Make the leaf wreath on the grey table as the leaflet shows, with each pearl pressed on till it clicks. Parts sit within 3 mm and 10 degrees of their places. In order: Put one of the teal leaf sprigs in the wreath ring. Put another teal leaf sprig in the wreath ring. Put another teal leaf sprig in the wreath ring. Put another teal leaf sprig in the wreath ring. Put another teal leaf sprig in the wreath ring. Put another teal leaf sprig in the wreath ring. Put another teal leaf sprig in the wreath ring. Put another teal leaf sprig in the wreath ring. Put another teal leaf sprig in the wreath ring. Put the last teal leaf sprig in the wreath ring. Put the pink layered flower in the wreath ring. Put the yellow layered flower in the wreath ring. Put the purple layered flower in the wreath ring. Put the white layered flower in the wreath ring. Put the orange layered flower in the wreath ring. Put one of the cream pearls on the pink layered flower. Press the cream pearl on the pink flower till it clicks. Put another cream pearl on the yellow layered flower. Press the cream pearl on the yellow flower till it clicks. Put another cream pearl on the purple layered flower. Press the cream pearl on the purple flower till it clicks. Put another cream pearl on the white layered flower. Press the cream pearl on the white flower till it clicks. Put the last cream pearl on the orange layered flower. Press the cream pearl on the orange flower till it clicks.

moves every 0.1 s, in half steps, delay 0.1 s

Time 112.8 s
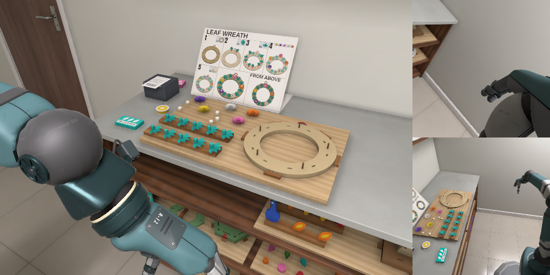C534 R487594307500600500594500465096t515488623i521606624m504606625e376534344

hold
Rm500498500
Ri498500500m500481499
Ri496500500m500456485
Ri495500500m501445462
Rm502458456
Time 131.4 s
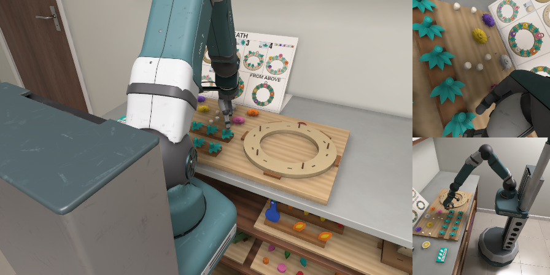C534 R510630467509596475506524597015t515525624i516568625m506543574e491505397

R486510500500498500500
R488512500502498499500
R493514500
R497516499
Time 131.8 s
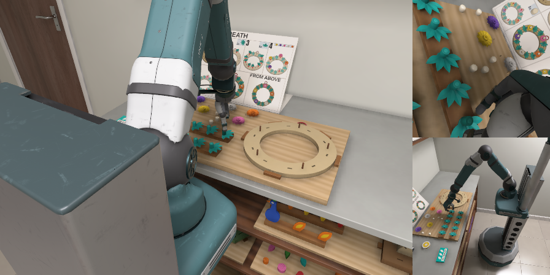C534 R507633467510597476505524597015t515525624i516568625m506543574e490506398

R500520500
R500520500
R500514500500500500500
R500506500
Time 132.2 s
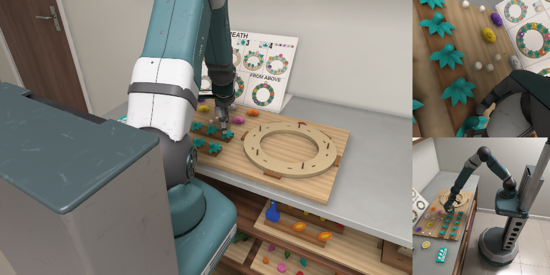C534 R507636467510597476505524597015t515525624i516568625m506543574e491508400

R500504500
hold
Ri499501501
hold
Rt500506500i499497501
Rt500505500i500496500
Rt500505500i500495500
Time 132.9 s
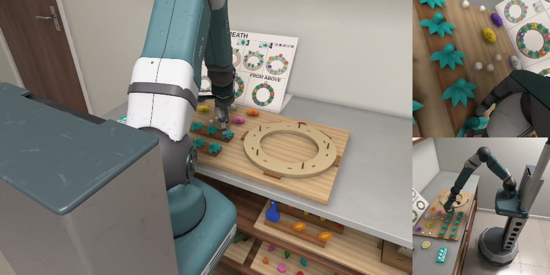C534 R507636467510597476505523597011t515528624i515566626m506543574e491508400

Rt500504500i501494500
Rt500504500i501495500
Rt500504500i501494500
Rt500501500i500498500
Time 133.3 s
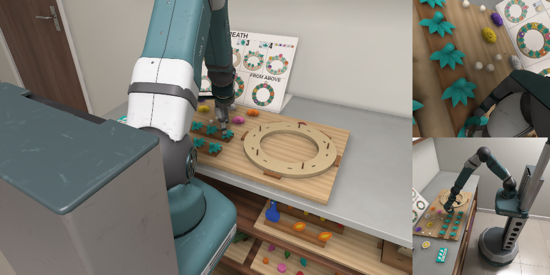C534 R507637467510597476505524597004t515532625i516560626m506543574e491508400

Rt500504498i500495498m500500499
Rt501507497i501493497m500500497
Rt501507498i501494498
Rt500508498i501493498m500500497
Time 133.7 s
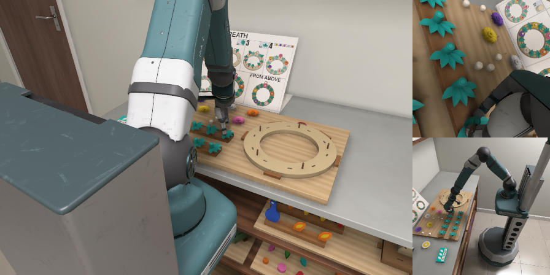C534 R507637467510597476505524597003t515533624i516558625m506544572e491508400

Rm500500497
Rm500500497
R500498500
R500492500t500507499m500500497
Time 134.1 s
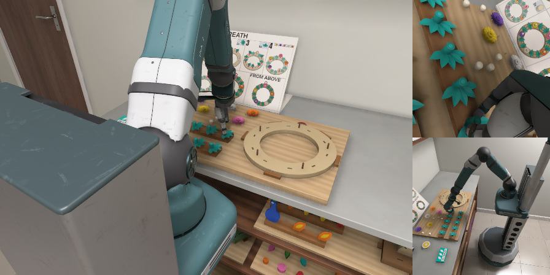C534 R507637467510597476505524597003t515533624i516559625m506544569e491508400

R500482500
R502464499
R504450499498504501500m500501498
R517450504497518507500
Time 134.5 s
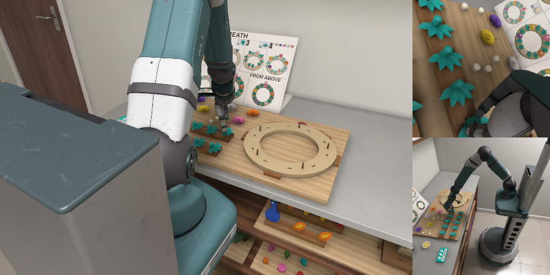C534 R508630467509597475505524597003t515534625i516559625m506544566e490505396

R534460509494536513500
R554478510490558521500
R571492511489576526500
R580500510487586528500
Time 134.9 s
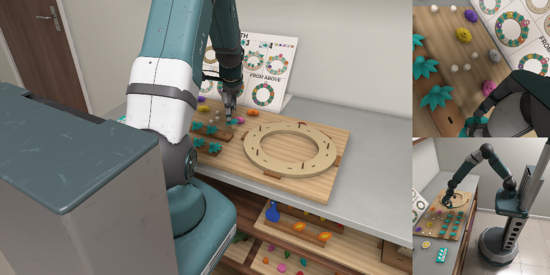C534 R515624468489595471532531589003t515534625i516559625m507545565e495506396

R584502508486590526500
R581504504485590524500
R579504501485590521500
R575504501486590519500
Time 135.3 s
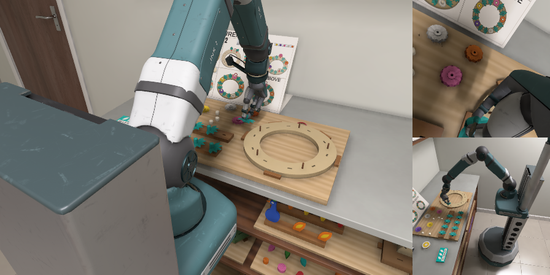C534 R530625470454587480572549549003t515534625i516559625m507545565e505513400

R572504501485588517500
R569504500483586514500
R567502500482586512500
R563500502479586509500t502507498m500500499
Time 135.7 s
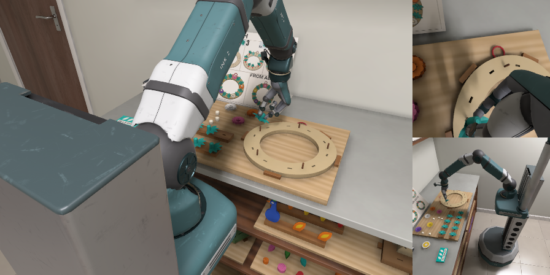C534 R545625471440580506579560491003t515534625i516559625m507545565e514522402

R560500504478584507500
R557500506477582505500
R555500507475580502500
R549500509475572502500
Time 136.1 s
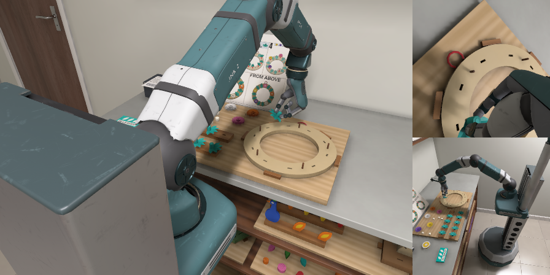C534 R560625473449580531549556434003t516534624i516559626m507545564e521535406

R542502509478560500500
R529518508484540498500
R515532505490524499500
R507532503
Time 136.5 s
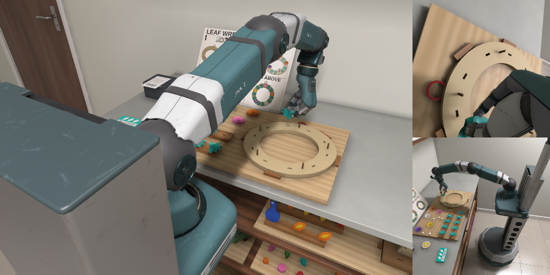C534 R566627474460585535526547416003t516534624i516559626m507545564e525551409

R501524502
R500514500
R500508500
hold
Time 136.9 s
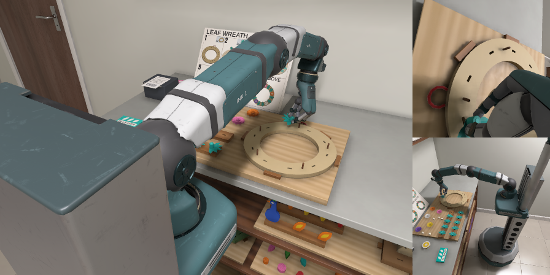C534 R567632475461585535523546414003t516534624i516559626m507545564e526554410

hold
hold
R500506500500502500500
R500510500
R500512500500502500500
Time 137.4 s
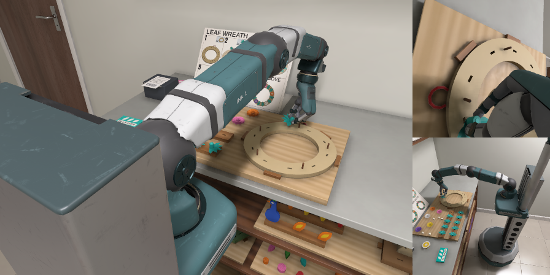C534 R567633475461585535523546414003t516534624i516559626m507545564e526555410

R498512501
R497510502t500506498
R495504503
R493502507500498500500
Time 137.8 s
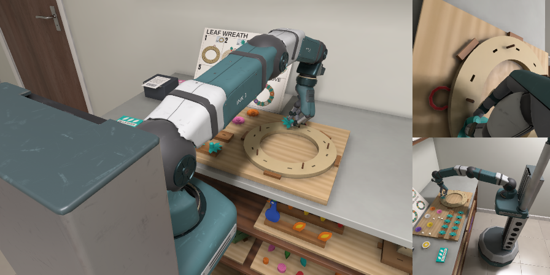C534 R566635475461585535523546414003t516534624i516559626m507545564e525555410

R491500508
R493502507500498500500
R494502506
R496504505
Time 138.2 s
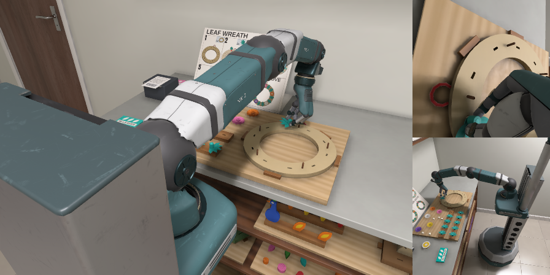C534 R565635476461585535523546414003t516534624i516560626m507545564e525556411

hold
R498504504
hold
R498506504t499504499i501493498
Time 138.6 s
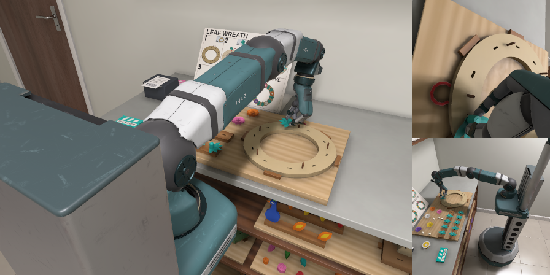C534 R565634476461585535523546414003t516534624i515561626m507545564e525556411

Rt500501500i501497500
R501508502t500499500i500501500
Rt500496500i499503500
R502510499t500494500i499505500
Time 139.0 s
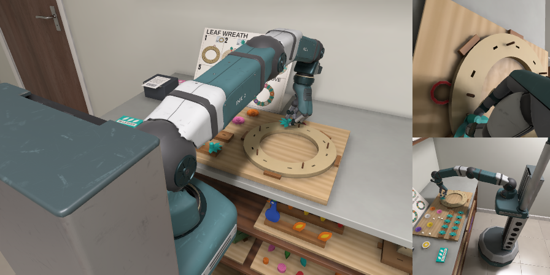C534 R565634476461585535524546414005t515534624i516562626m507545564e525556411

Rt500493500i499508499m500500502
R502504499m500497505
R503490498t500497500i500505499m500499504
R503478498
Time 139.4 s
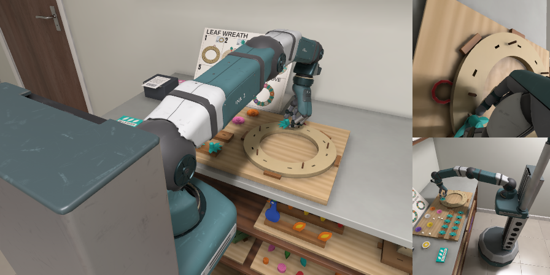C534 R565635477461585535524546414014t515527624i515568625m507543567e525556411

R496464498503494501500i501500500m500500502
R486460500506486501500i500498501m500500502
R466470503512470500500m500500505
R446488504517454501500m500500502
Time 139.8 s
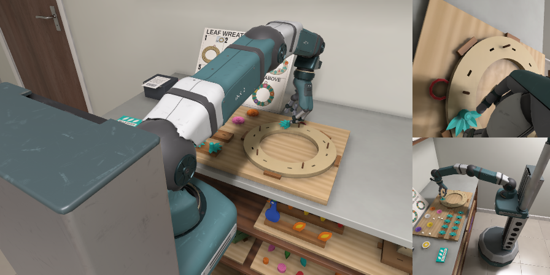C534 R562628476457584534533550420015t515526624i515569626m507543571e522545409

R428496506522436500500m500500502
R420498509523426499500m500500502
R416500510524422496500
R416500510523420495500
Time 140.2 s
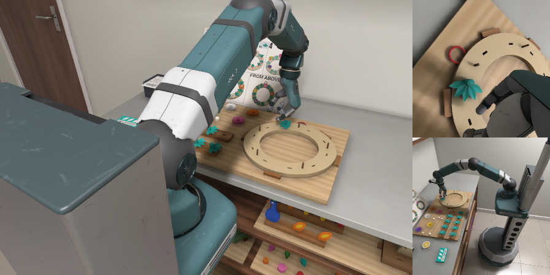C534 R547627478444579524563559449015t515526624i515569626m507543573e513529407

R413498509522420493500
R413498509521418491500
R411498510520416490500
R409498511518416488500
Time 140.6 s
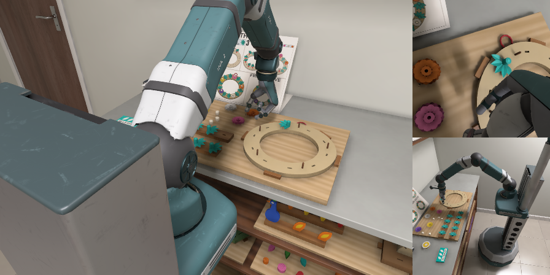C534 R528627479441581501581559504015t515526624i515569626m507543574e504519406

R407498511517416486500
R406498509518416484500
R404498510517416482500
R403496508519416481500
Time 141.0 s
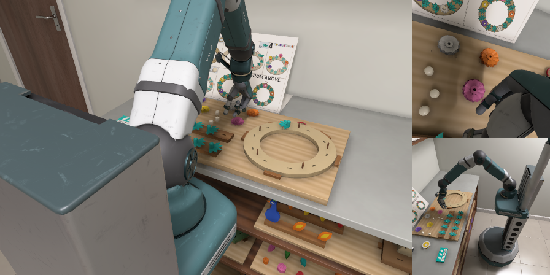C534 R509627480457588479566546559015t515526624i515569626m507543574e493513404

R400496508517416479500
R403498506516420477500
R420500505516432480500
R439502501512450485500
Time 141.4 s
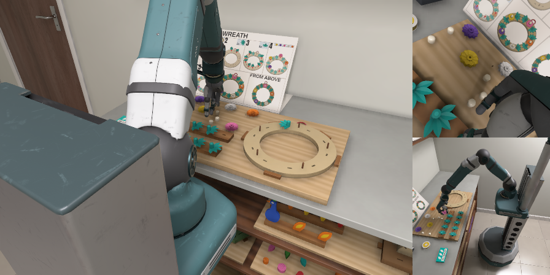C534 R491627481487595473525529592015t515526624i515569626m507543574e484509403

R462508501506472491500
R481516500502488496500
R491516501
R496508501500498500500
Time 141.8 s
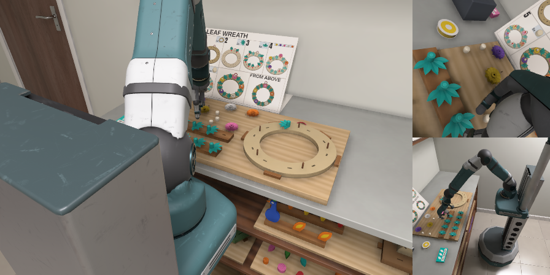C534 R485629482498597476509524597015t515526624i515569626m507543574e481510403

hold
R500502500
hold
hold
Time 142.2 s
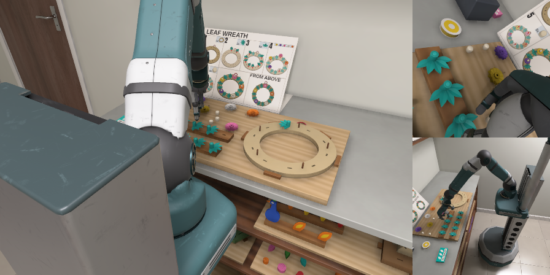C534 R484630482498597476508524597015t515526624i515569626m507543574e481510404

hold
R493502500
R487506502500498500500
R486510500
R488512500500498500500
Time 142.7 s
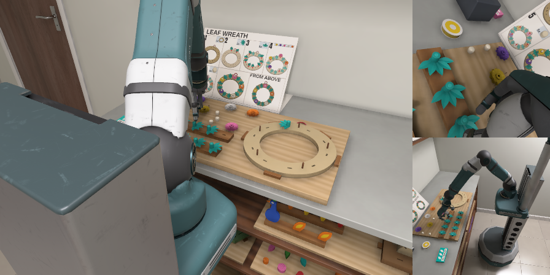C534 R482631482498597476507524597015t515526624i515569626m507543574e480511404

R493516500
R497518499
R500518500
R500518500
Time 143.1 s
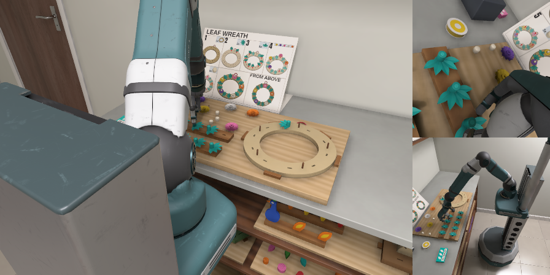C534 R482635482498597476507524597015t515526624i515569626m507543574e480513406

R500514500
R500508500
R500504500
hold
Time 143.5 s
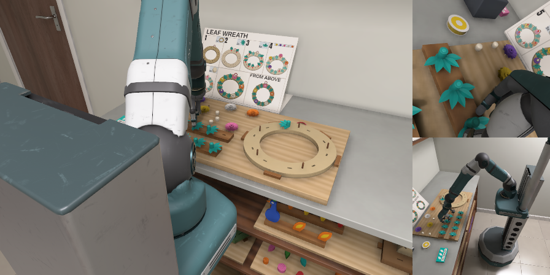C534 R482637482498597476507524597014t515526624i515567625m507543574e480514407

hold
Rt500504500i500495500
hold
Rt500504500i501494500
Rt500504500i501495500
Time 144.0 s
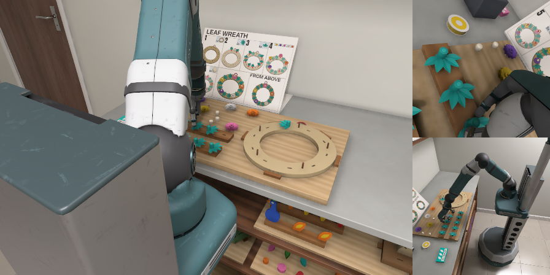C534 R482637482498597476507524597008t515530624i515562625m507543574e480514407

Rt500504500i501495500
Ri500495500
Rt499500500i500499500
Rt500504499i500496499m500500499
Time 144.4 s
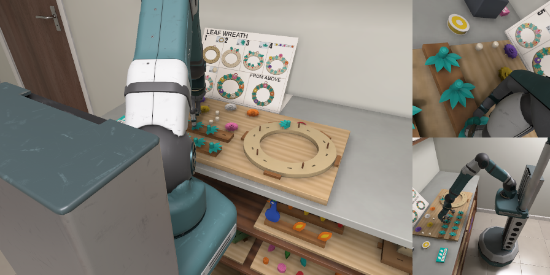C534 R481637482498597476507524597004t515531625i516559626m507543574e480514407

Rt501507498i501494498m500500497
hold
Rt501507498i501493498m500500497
Rm500500497
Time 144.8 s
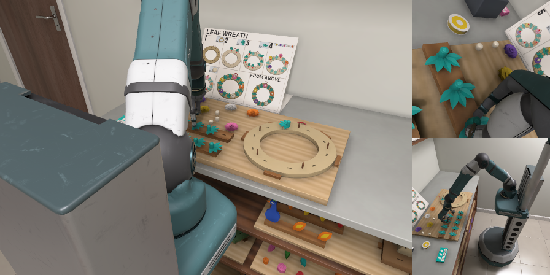C534 R482637482498597476507524597003t515533624i516558626m507543571e480514407

Rm500500497
Rm500500497
hold
R500496500m500500497
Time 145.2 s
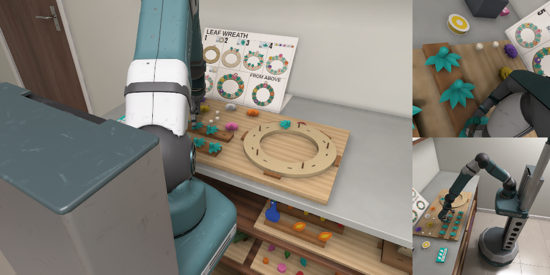C534 R482637482498597476507524597003t515533624i516558626m507543568e480514407

R500488500
R502472499
R503454498m500501498
R518448495502502499500
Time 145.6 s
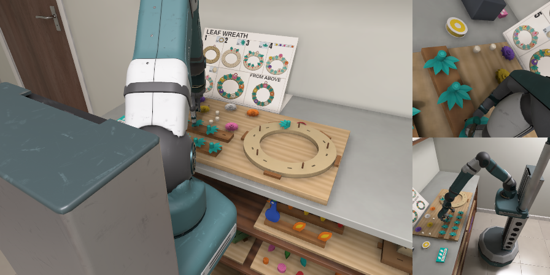C534 R482631482498597476507524597003t515533624i516558626m507544565e480511404

R543454493502506499500
R579470489501510497500
R613486486499514496500
R632494483499516496500
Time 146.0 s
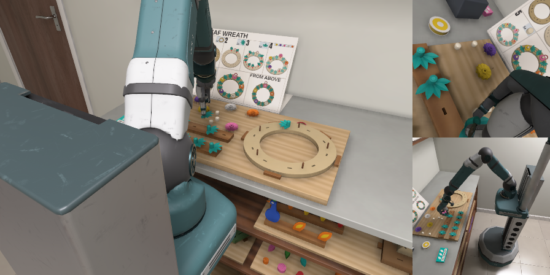C534 R497624480498597477514523596003t515533624i516558626m507545564e486507400

R643498481499516496500
R646500479501516494500
R646502479501516494500
R647500481501516494500
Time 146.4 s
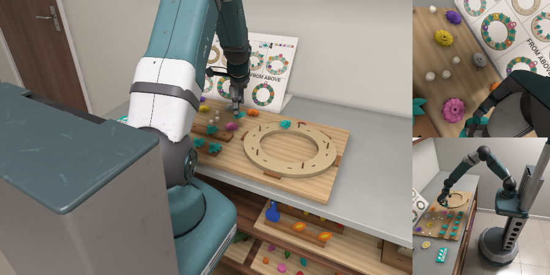C534 R526624476499597477527522594003t515533624i516558626m507545564e498509398

R649500480498516494500
R649500480498514494500
R648502478498512494500
R639502479500512493500
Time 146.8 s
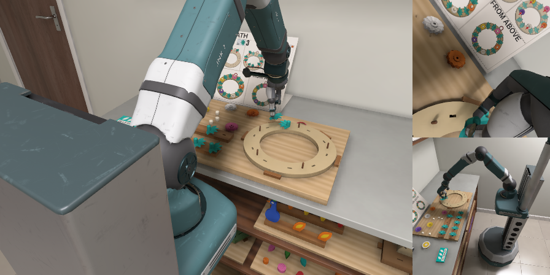C534 R556624472500597476537522590003t515533624i516558626m507545564e511514397

R628500481501510494500
R602510484499508496500
R566526491
R534534494501502497500
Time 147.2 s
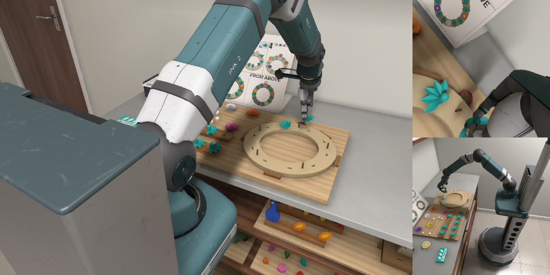C534 R577627469501597476543522588003t515533624i516558626m507545564e521522397

R515528497
R503520498
R500512500
R500506500
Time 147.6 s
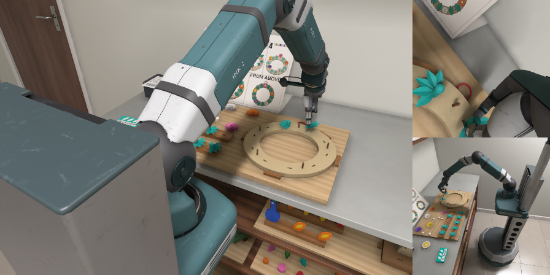C534 R579632469502597476544521588003t515533624i516558626m507545564e522525398

hold
hold
hold
R500504500502500499500
R499510498503500498500
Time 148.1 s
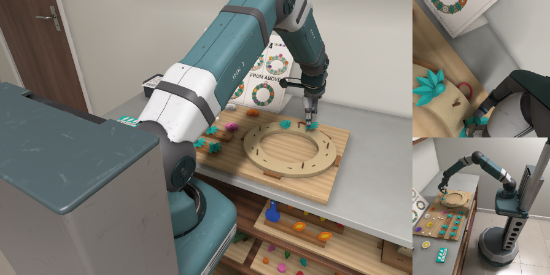C534 R579632469502597476544520588003t515533624i516558626m507545564e522525398

R499512498503500498500
R500512500
R502512499
R503510498
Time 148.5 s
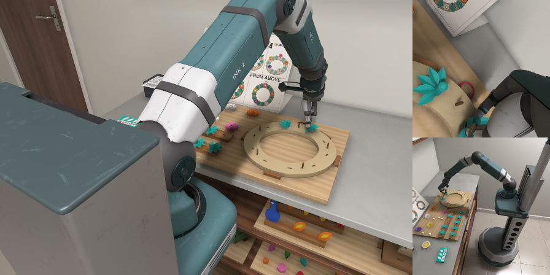C534 R579635469503597478544519588003t515533624i516558626m507545564e523526399

R505506497
R502506496500502500500
hold
R502502499
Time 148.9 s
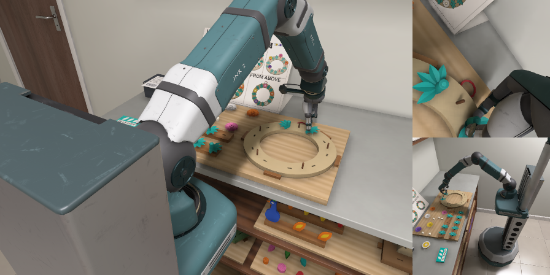C534 R580636468503597478545518588003t515533624i516558626m507545564e523526399

hold
hold
Rt500504499i501494498
Rt500501500i500498500
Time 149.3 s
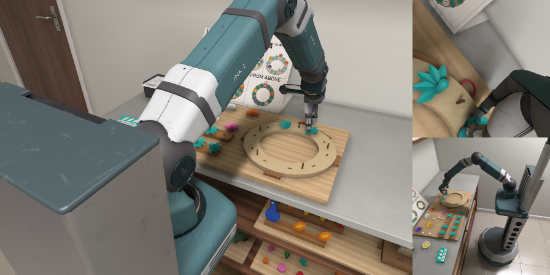C534 R580636468503597478545519588003t515533624i516558626m507545564e523526399

R500500500t500499500i500501500
Rt500497500i500503500
Rt500495500i499505500
R498498501t500492500i499511499m500501503
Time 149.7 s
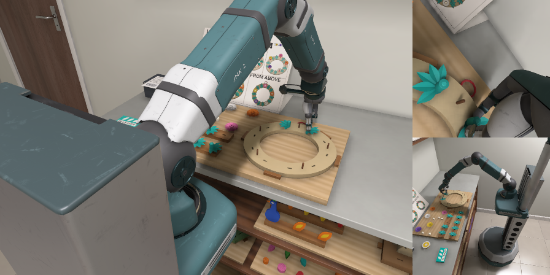C534 R580636468503597478545519588008t515530624i516561626m507545564e523526399

R498488501t500496500i499508499m500501504
R497474499i500504500m499500505
R491462497500498500500m499497505
R477456494m500498505
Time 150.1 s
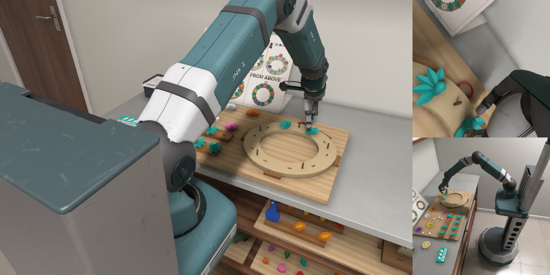C534 R579631468503597478544518588016t515526624i515569626m506544570e522523397

R445468485498494501500m500499504
R414484477498490501500
R386494471497486502500m500501502
R369498468497484502500
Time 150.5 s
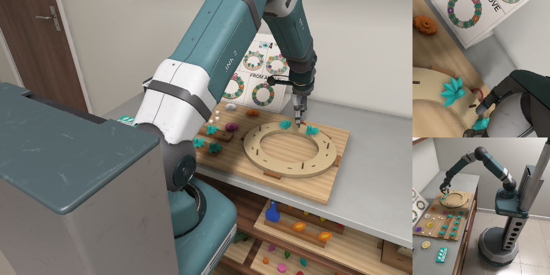C534 R559627463505597477537520591015t515526624i515568626m506543574e513512394

R361500466497482502500
R360502464497482502500
R358502466497480502500
R358500468495478503500
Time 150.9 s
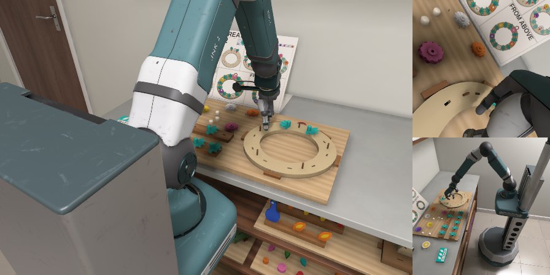C534 R534627456507597477525521595015t515526624i515568626m507544574e500502389

R358500468495476503500
R362500468497474502500
R382502472497476502500
R406502480497482502500
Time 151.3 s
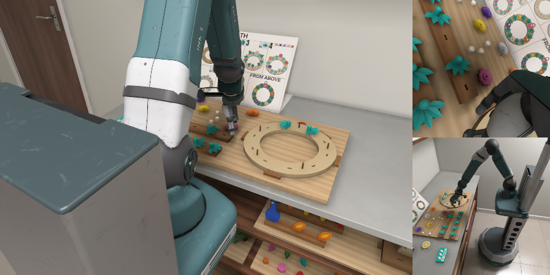C534 R507627449510597476507523597015t515526624i515568626m507544574e489497385

R441510490497490502500
R470518498498494501500
R487516502
R494510502
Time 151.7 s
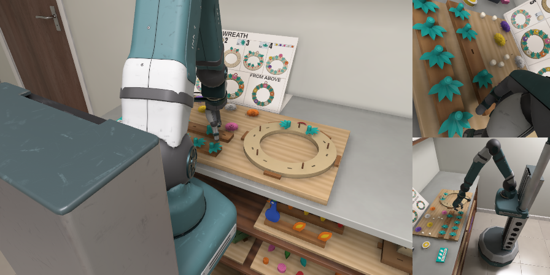C534 R500629448511596476501524597015t515526624i515568626m507544574e486497387

hold
hold
R498500501
hold
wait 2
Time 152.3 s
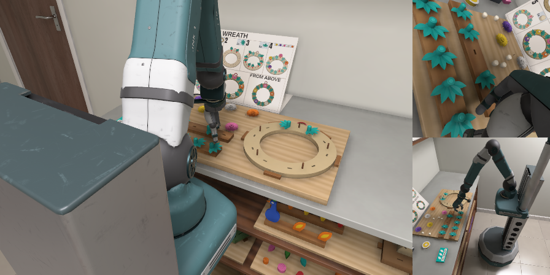C534 R499630448510596476501524597015t515526624i515568626m507544574e486497387

R494502499500498500500
R487506499
R484510498500496500500
R487512499
R493516500
